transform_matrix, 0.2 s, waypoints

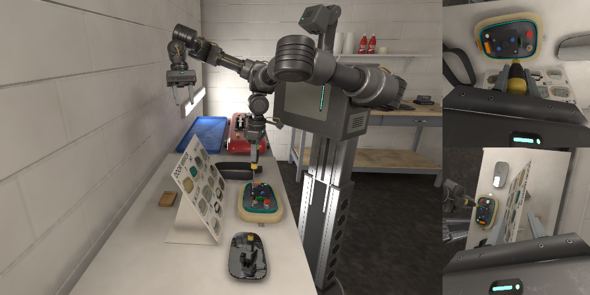R 552 -229 439, 13 51 -85, 97 -26 0, 46. L 356 -31 233, 0 0 -100, 83 56 0, 29. Base. Camera 987 677 625, -52 -78 -35, -83 55 0
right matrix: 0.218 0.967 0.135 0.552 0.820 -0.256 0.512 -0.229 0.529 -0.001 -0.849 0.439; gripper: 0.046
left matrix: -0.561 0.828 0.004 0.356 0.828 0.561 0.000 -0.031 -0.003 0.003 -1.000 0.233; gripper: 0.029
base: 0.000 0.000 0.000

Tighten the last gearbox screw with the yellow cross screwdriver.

right matrix: 0.218 0.966 0.135 0.552 0.820 -0.257 0.512 -0.229 0.529 -0.001 -0.848 0.439
left matrix: -0.560 0.829 0.004 0.354 0.829 0.560 0.000 -0.034 -0.002 0.003 -1.000 0.226; gripper: 0.000
